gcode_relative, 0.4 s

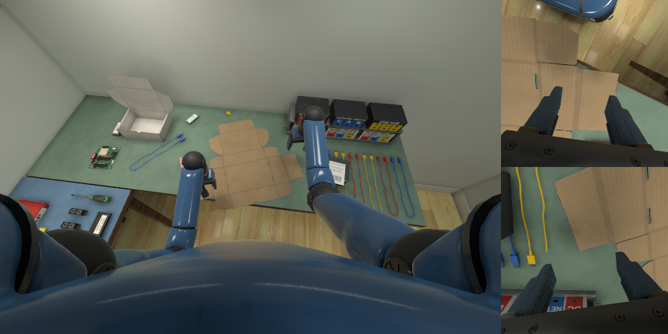R 614 -229 122, 9 2 -100, -11 99 1, 83. L 416 195 90, 0 0 -100, -14 99 0, 60. Base. Head 0 62. Camera 93 1 881, 47 0 -88, 0 -100 0

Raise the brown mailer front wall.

T1 G91 G1 X34.2 Y52.8 Z-63.6 A0.2 B-5.6 C6.6 S14.2
T2 G91 G1 X-42.2 Y5.5 Z-37.9 A0.0 B-0.1 C4.6 S40.4
M100 (base) -0.3 0.1 0.0
